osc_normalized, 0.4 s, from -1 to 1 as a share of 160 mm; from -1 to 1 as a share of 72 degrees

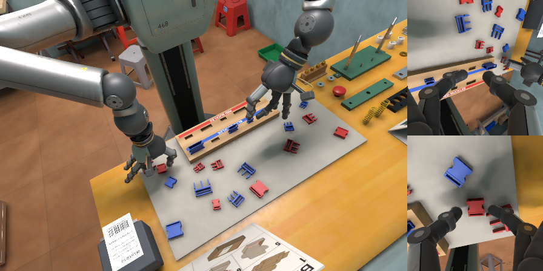R 445 -269 40, 1 0 -100, -22 -97 0, 38, tips 0 -29 145, 23 103 129, 0 27 146, -23 103 129. L 531 24 178, 0 -57 -82, 0 -82 57, 21, tips 0 20 145, 23 -102 129, 0 -19 147, -23 -103 129. Base. Camera 841 -244 646, -56 20 -80, 48 87 -12

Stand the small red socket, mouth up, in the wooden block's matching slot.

[-0.001, 0.001, -0.081, 0.000, 0.000, 0.000, 0.50, 0.000, 0.032, 0.000, 0.000, 0.000, 0.000, 0.000, -0.033, 0.000, 0.000, 0.000, 0.000, 0.003, 0.049, 0.001, 0.000, 0.000, 0.000, 0.66, 0.000, 0.000, 0.000, 0.000, 0.000, 0.000, 0.000, 0.000, 0.000, 0.000, 0.000, 0.000, 0.000, 0.000, 0.000]
